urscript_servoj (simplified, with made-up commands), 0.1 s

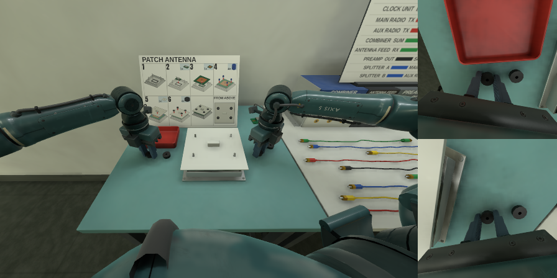R joints 98 68 -101 117 -89 85 -152, 394 -299 814, 0 0 -100, 34 -94 0, 27. L joints 91 26 -93 88 91 -87 30, 495 88 816, 0 0 -100, -54 -84 0, 27. Torso joints 259. Base. Head -16 42. Camera 109 -23 1193, 71 -21 -67, -28 -96 0
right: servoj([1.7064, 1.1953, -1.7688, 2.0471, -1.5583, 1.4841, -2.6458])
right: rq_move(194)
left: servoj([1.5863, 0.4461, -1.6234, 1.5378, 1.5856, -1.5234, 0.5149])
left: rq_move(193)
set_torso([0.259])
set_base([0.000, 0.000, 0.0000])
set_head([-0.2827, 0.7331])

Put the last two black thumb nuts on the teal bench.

right: servoj([1.7040, 1.1934, -1.7700, 2.0470, -1.5593, 1.4808, -2.6458])
right: rq_move(207)
left: servoj([1.5793, 0.4462, -1.6258, 1.5379, 1.5789, -1.5174, 0.5143])
left: rq_move(208)
set_head([-0.2802, 0.7326])
